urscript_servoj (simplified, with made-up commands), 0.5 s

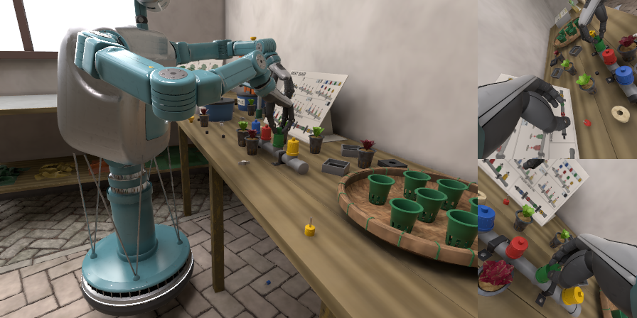R joints 85 33 -71 103 -126 71 -144, 583 -75 860, 1 1 -100, 86 52 1, 8, tips 15 35 123, 24 57 124, 6 60 125. L joints 113 56 -96 102 89 -54 10, 583 221 920, 0 0 -100, -80 61 0, 32, tips 15 -24 124, 23 -70 125, 7 -70 125. Torso joints 185. Base. Camera 585 -961 1078, -13 93 -34, 99 15 1
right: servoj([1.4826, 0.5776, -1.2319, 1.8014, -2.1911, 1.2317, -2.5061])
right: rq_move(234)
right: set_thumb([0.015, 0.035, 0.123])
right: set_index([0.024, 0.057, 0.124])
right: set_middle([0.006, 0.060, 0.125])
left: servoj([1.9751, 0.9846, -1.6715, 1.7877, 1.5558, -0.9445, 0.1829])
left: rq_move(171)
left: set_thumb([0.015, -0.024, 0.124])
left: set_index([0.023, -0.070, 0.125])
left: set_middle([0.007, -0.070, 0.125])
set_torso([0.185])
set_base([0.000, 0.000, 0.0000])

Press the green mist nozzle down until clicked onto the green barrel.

right: servoj([1.4605, 0.5586, -1.2549, 1.8175, -2.2945, 1.2932, -2.3451])
right: rq_move(255)
right: set_thumb([0.017, 0.056, 0.115])
right: set_index([0.022, 0.047, 0.121])
right: set_middle([0.006, 0.048, 0.120])
left: servoj([1.9751, 0.9796, -1.6712, 1.7806, 1.5580, -0.9457, 0.1804])
left: rq_move(172)
left: set_thumb([0.015, -0.023, 0.124])
set_base([0.000, 0.000, 0.0003])
